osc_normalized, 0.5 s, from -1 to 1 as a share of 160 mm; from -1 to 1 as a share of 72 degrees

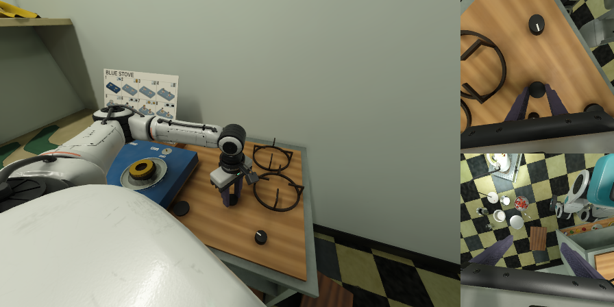R 220 -381 211, 0 0 -100, 0 100 0, 128. L 372 248 37, 0 0 -100, -99 13 0, 43. Base. Head 40 41. Camera 134 54 518, 57 48 -66, 64 -76 0

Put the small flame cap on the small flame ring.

[0.000, 0.000, 0.000, 0.000, 0.000, 0.000, -1.00, -0.025, 0.060, 0.554, 0.000, 0.000, 0.000, 0.49, 0.000, 0.000, 0.000, 0.000, 0.000]
